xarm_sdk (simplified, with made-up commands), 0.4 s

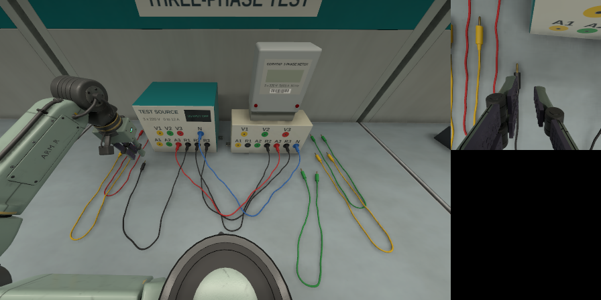R 605 316 97, 21 1 -98, 6 -100 0, 19. Base. Head 0 46. Camera 237 0 487, 70 0 -72, 0 -100 0
arm.set_servo_cartesian([605.2, 315.6, 96.5, 179.8, -12.1, 3.4])
arm.set_gripper_position(136)
base.move(0.0, 0.0, 0.0)
head.move(-0.1, 45.8)

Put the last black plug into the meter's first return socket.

arm.set_servo_cartesian([600.6, 330.5, 96.5, 180.3, -11.7, 3.8])
